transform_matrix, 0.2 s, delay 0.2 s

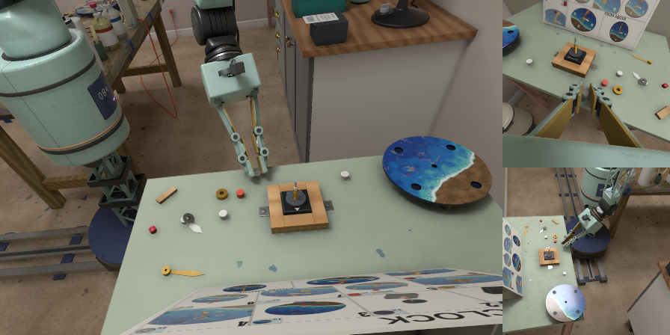R 607 -370 34, 19 -68 -71, -97 -26 0, 16. Camera 631 -841 493, -5 71 -70, 99 -3 -11
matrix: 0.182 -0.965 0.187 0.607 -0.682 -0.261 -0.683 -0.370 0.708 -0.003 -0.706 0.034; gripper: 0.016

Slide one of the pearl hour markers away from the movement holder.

matrix: 0.183 -0.965 0.188 0.607 -0.682 -0.263 -0.682 -0.369 0.708 -0.004 -0.706 0.035; gripper: 0.030
